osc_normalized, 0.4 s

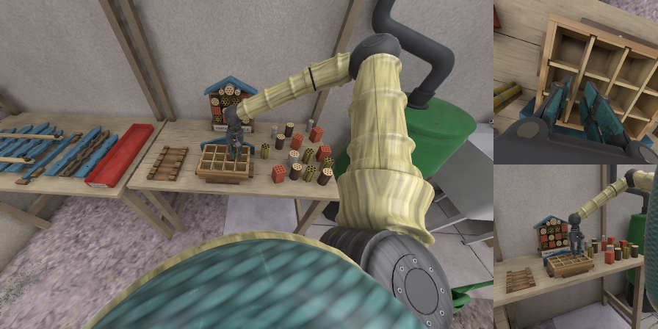R 700 -255 106, 0 0 -100, 50 87 0, 26. Head -26 49. Camera 120 -34 737, 58 -29 -76, -44 -90 0

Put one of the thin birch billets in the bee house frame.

[0.040, -0.335, 0.192, 0.013, 0.017, -0.347, 0.18, 0.000, 0.000]
